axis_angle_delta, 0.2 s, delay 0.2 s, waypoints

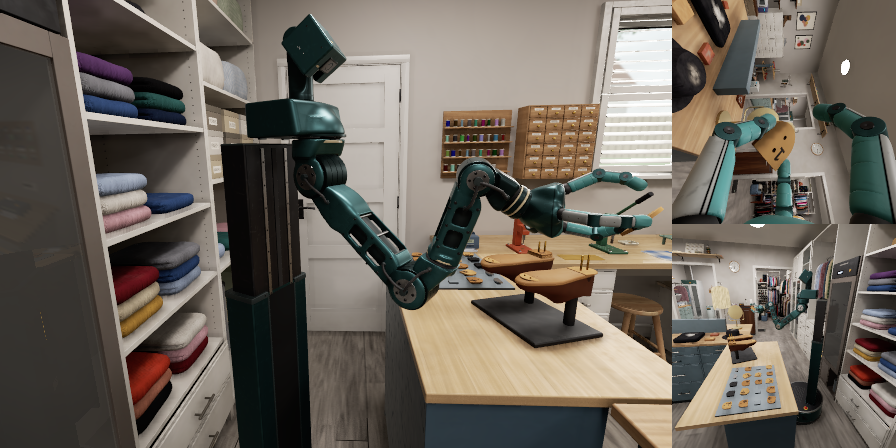R 684 -6 1326, 100 -5 3, -5 -52 85, 68, tips 0 -20 155, 41 23 152, -52 30 152. Base. Camera 572 -711 1433, -52 83 -21, 85 53 -2

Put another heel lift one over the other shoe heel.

position: -0.1 0.0 0.0; rotation: -0.09 -0.17 -0.98 0.5; gripper: 5.3; thumb: 0.0 0.6 -0.2; index: 0.0 0.0 0.0; middle: 1.4 -0.8 -0.1
base: 0.8 0.1 12.9
